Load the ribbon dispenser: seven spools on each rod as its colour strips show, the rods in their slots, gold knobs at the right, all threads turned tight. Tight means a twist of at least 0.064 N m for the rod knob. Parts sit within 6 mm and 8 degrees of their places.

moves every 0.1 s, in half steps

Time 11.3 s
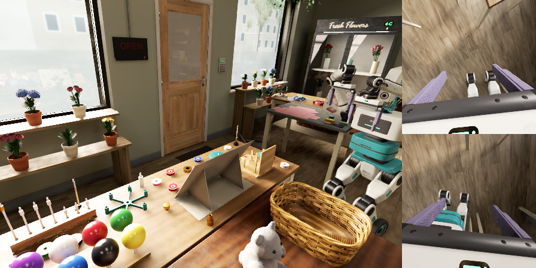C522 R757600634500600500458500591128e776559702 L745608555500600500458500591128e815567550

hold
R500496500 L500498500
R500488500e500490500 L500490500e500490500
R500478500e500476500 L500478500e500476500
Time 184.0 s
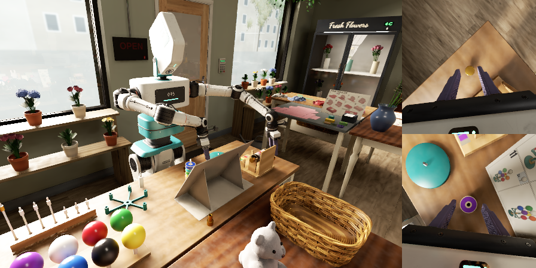C522 R518671548521598503513500401072e462577490 L632668580522598503513500401048e566575626

hold
R500522500
R501544501501500499500
R500550503
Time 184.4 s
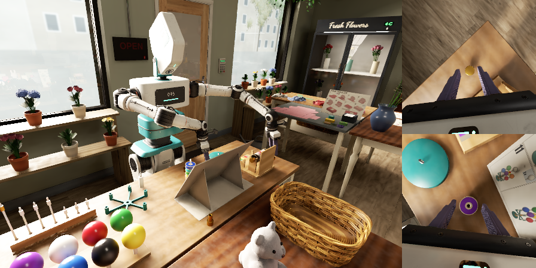C522 R518677548522598503513501401072e462580491 L632668580522597503513500401048e566575626

R500542500499498499475
R501526501
R500512500500500500500
hold
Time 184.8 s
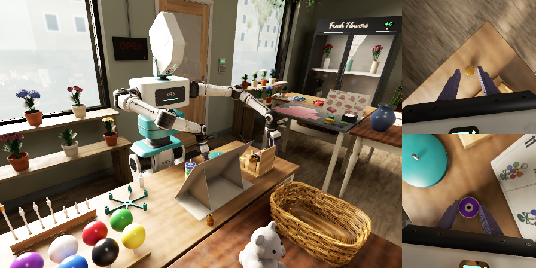C522 R518682548522598503514500401055e462584492 L632668580522597503513500401048e566575626

hold
R500502500 L500502500
hold
hold
hold
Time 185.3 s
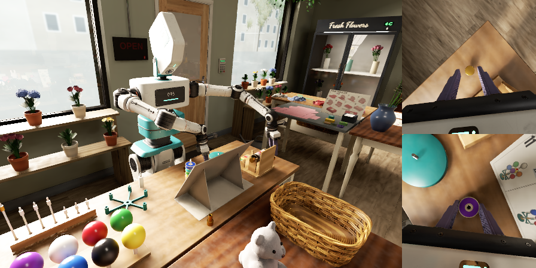C522 R518682548522598503514500401055e462584492 L632668580522598503513500401048e566576626

R497478495500502500500
R494454489500504500500
R484436473501512501500
R475428456501518501500
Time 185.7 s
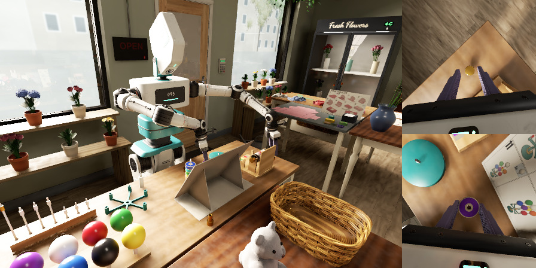C522 R516671543522597502507500400055e460578488 L632669580522598503513500401048e566576626

R471424445500522500500
R468426442500522500500
R466428442501522501500
R466428442500524503500
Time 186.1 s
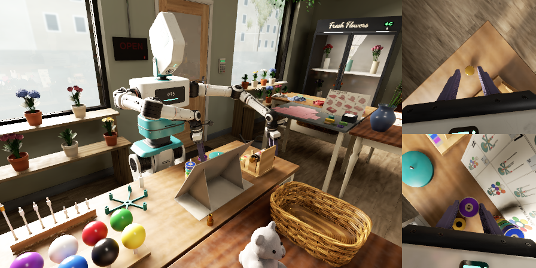C522 R509655531523597499490501400055e450567477 L632669580522598503513500401048e566576626

R468428442499524501500
R468428442499524501500
R467430441500524503500
R464436438501524501500
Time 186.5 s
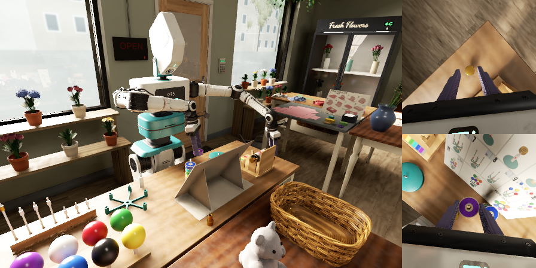C522 R502639518522597495472501404055e438557470 L632669580522598503513500401048e566576626

R459462432500524500500e433474473
R458492427499524501500e435488474
R467510438499518501500e446500479
R476514457499512501500
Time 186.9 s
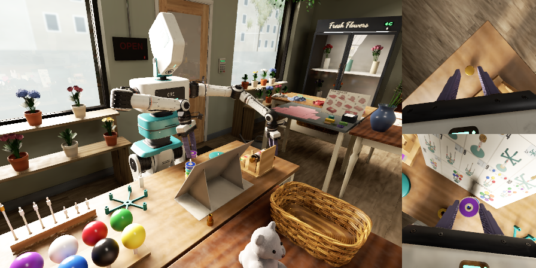C522 R493637504520597491458501409055e423554464 L632669579522598503513500401048e566576626

R489508479
R497504495500502500500
hold
hold
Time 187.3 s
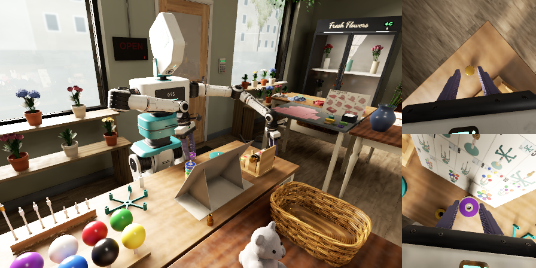C522 R492638502520597491456501410055e421555464 L632668580522598503513500401048e566576626

R500510500 L501522499
R500522500 L501544499500498500500
R501530499 L501552499
R501530499 L501542499500500500475
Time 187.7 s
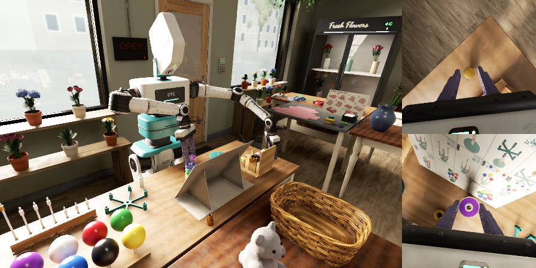C522 R493643502520598491456501410055e422557463 L632677579522598504514500401048e566579623

R500530500 L500526500
R500528500500500500513 L500512500
R500518500
hold
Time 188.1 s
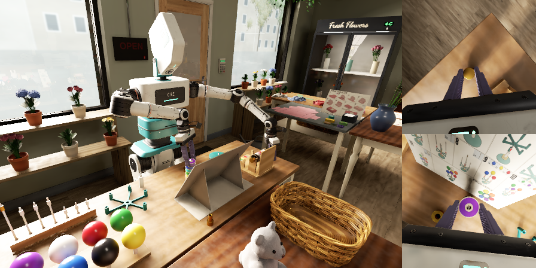C522 R492648502520598491456501410056e423560463 L632679579522598503514500401030e566581622

hold
hold
hold
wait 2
R493476502500504500500 L496474499499502501500e501480511
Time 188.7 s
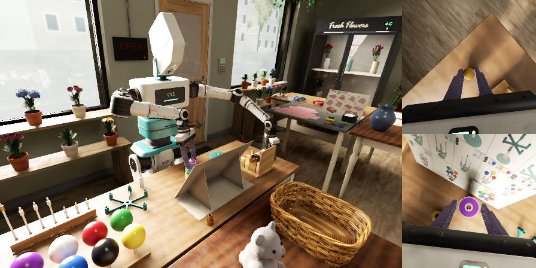C522 R492647502520598491456501410068e423560463 L632679579522598503514500401030e566581622

R483448501501510501500 L491442498499506501500
R467428492502522504500 L484412497500512500500
R453426474502530504500 L474400496500520500500
R446452449502524504500 L465396491500524500500
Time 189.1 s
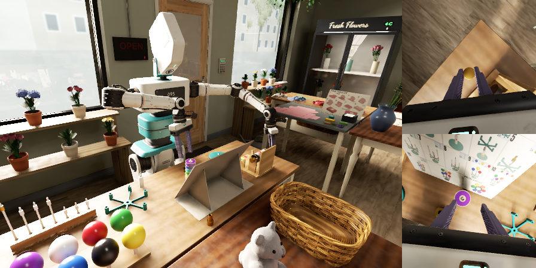C522 R485632499517598489442501419068e416553463 L627660578522597500502499400030e566573631

R442482424503518503500 L457400483501524501500
R441498413503514503500e405508490 L443414468501526501500e489468528
R441502410500512503500e406508497 L429432456501528501500
R440500411500514503500 L419452447501526501500
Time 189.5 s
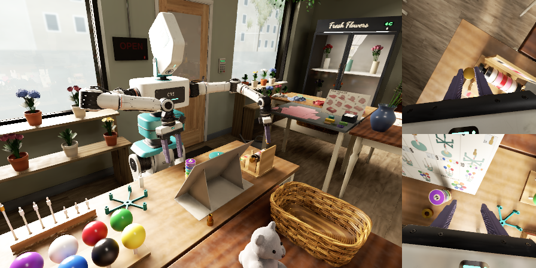C522 R471631480514598489433501426068e395554461 L614642571522597496482500402030e564566639

R437500414500516503500 L413468438500526503500
R433502416500516503500 L411476434500526503500
R433502416500516503500 L410480433499524501500
R433500419500518503500 L408482434500524500500e507482468
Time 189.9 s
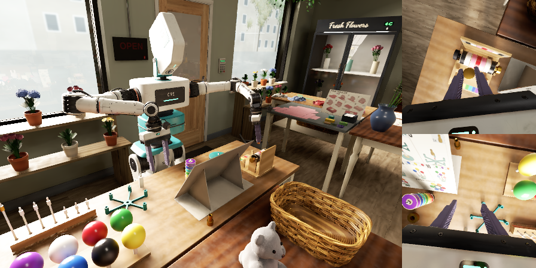C522 R457632461511599489425501434068e376559463 L594637557521597492464500407030e564565636

R436500424500518503500 L408484434501524501500
R447500439500514503500 L409486437500524503500
R464502457500510503500 L406490440500524503500
R483500477 L406494440499524501500e504484447
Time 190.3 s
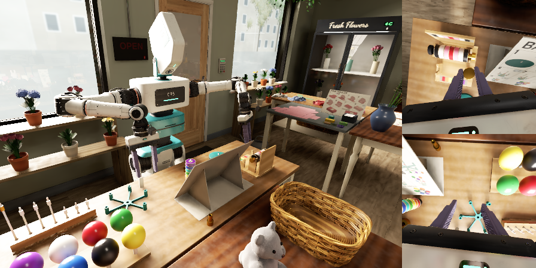C522 R447632450509599489419501442068e366562466 L574634543519598489448500415030e566562627

Re499496501 L403498440499524501500
L402498442499524501500
L402500445500524500500
R500500500 L401504446500524500500
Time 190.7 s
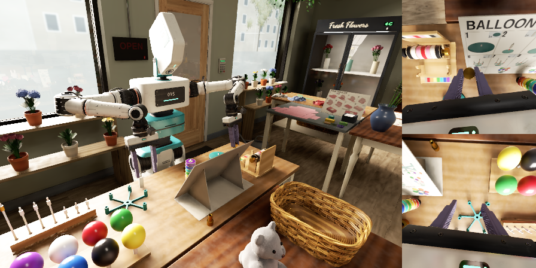C522 R446631449509599488419500442068e366562467 L552634531517598486433501426030e566558613

L401504446499524501500
L401504446499526501500e486492423
L403502446499526501500e478492416
L402502445499524501500e472494414
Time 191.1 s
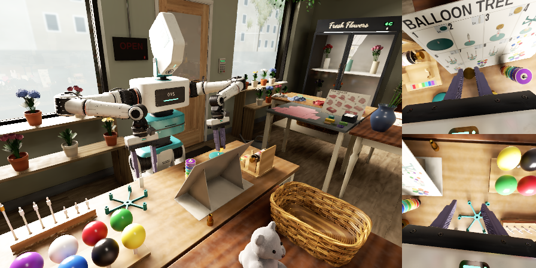C522 R446631449509599488419500442068e366562467 L530635519513598483420500440030e563557595

L402502445500524503500e468496415
L401504446499524501500e461500414
L401504446499524501500e457502419
L402502448499524501500e450504421
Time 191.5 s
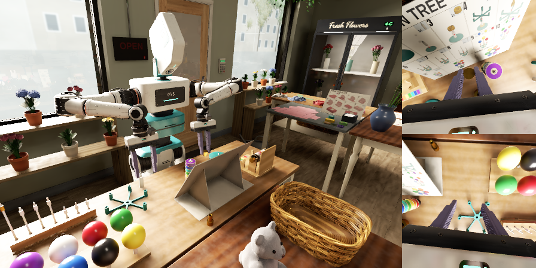C522 R446632449509599488419500442068e366562467 L508636507509598481411500455030e554556576

L406502449500524500500e448504427
L424502459500518500500e454502443
L446502471499512501500
L472500483497508500500
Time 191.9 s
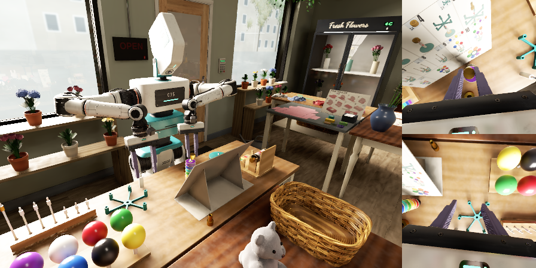C522 R446632449509599488419500442068e366562467 L493636499507598480406500467030e544557563

L491500495
L500500500499500501500
hold
L500500503
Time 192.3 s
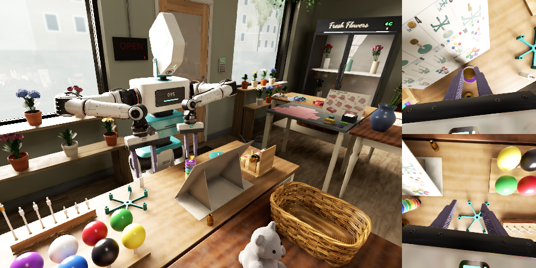C522 R446631449509599488419500442068e366562467 L493636499507598479406499467030e544557562

L496500510
L495500517
L497504516
L499508510
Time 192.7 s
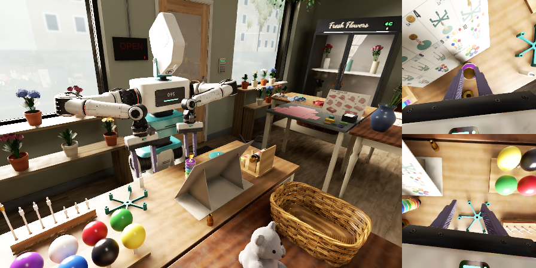C522 R446631449509599488419500442068e366562467 L492637502507598479406499467030e544557563

L499512504
L500512500
L500514500
L500514500
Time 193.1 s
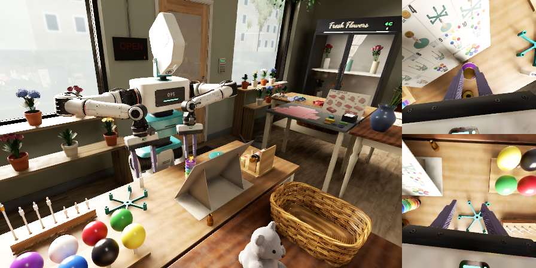C522 R446631449509599488419500442068e366562467 L492639502507598479406499467030e545559563

hold
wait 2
R500500500 L501506501500500500514
hold
hold
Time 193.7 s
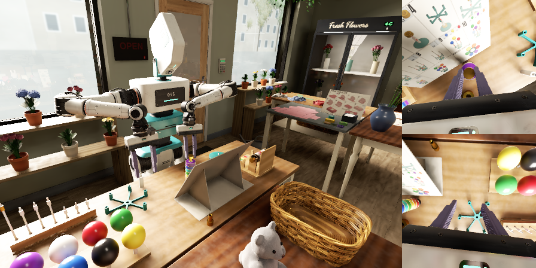C522 R446631449509599488419500442068e366562467 L492639502507598479406500467030e545559563

hold
hold
hold
L500498500501492501500
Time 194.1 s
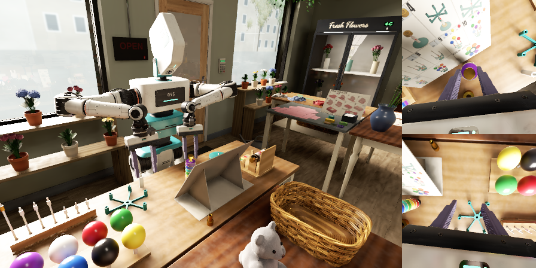C522 R446631449509599488419500442068e366562467 L492640502507598479406500467044e545559563

L500498500502476504500
L500498500503458505500
L500496500503442508500
L501496501505434510500e490494491
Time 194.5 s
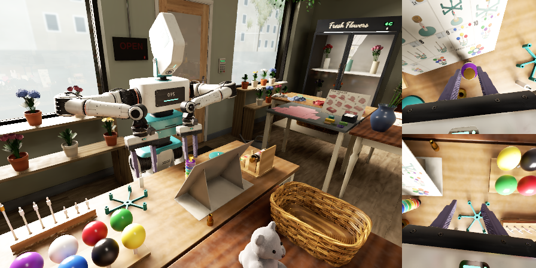C522 R446631449509599488419500442068e366562467 L493640502508598484420497441044e543560561

L500496503505432510500
L499496501505432510500
L499500501505432510500
L500502500505432510500
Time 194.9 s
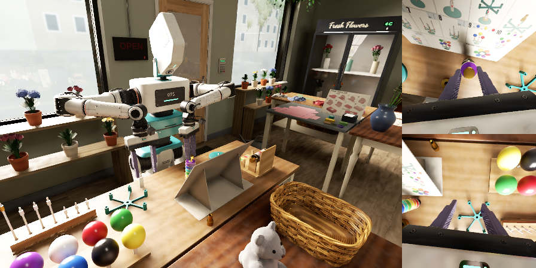C522 R446631449509599488419500442068e366562467 L492639503507599492460495408044e541560559

L499504501505432510500
L499504501503432508500e500500500
L499504501503434508500
L499504499503442508500
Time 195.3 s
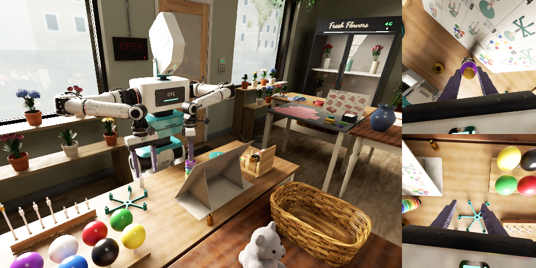C522 R446631449509599488419500442068e366562467 L492640503503600498511498401044e541561559

L499504499502456507500
L500502500502474504479
hold
hold
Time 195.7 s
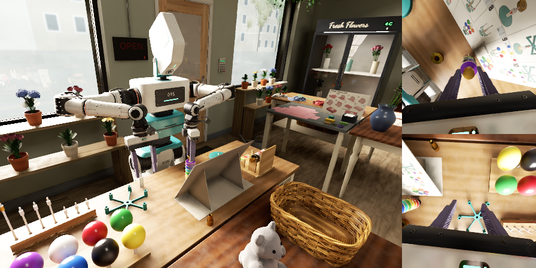C522 R446631449509599488419500442068e366562467 L492640503500600500533500405044e541562559

L500500500500500500500
hold
hold
hold
hold
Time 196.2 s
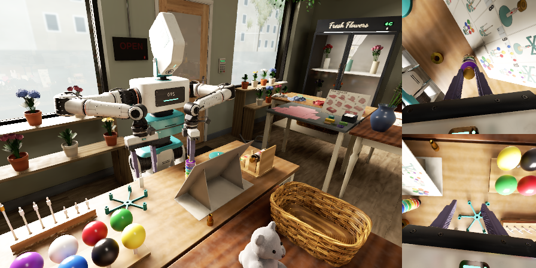C522 R446631449509599488419500442068e366562467 L492640503500600500533500406030e541562559

L500502500500536500500
L500504500500572500500
L500506500500594500500e500504500
L500506500500606500500
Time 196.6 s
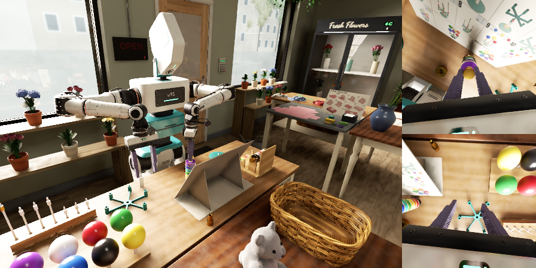C522 R446631449509599488419500442068e366562467 L492640503500600500478500402030e541563559

L500506500500612500500
L500506500500614500500
L500506500500614500500e500504500
L500506500500612500500
